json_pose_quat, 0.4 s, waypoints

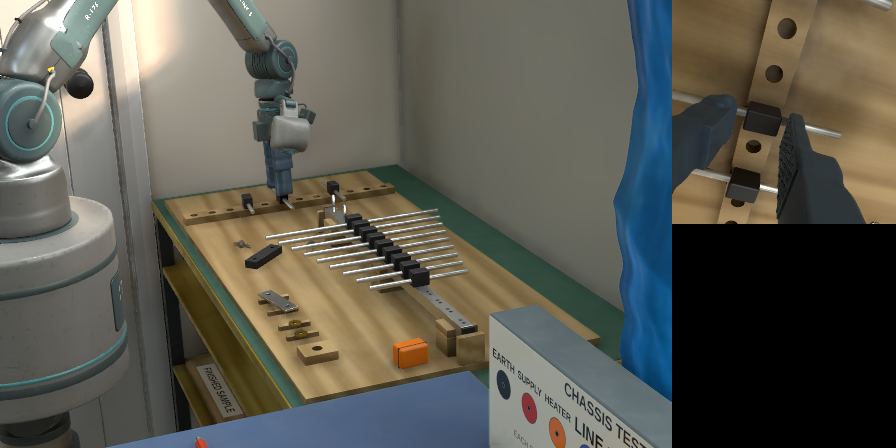R 499 298 58, 1 -8 -100, 13 -99 9, 37. Base. Camera 177 -1748 707, 19 92 -33, 97 -22 -5
{"arm": {"position": [0.499, 0.298, 0.058], "rotation": [0.042, 0.997, 0.064, 0.005], "gripper": 0.037}, "base": [0.000, 0.000, 0.000]}

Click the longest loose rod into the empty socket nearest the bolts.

{"arm": {"position": [0.499, 0.300, 0.046]}}
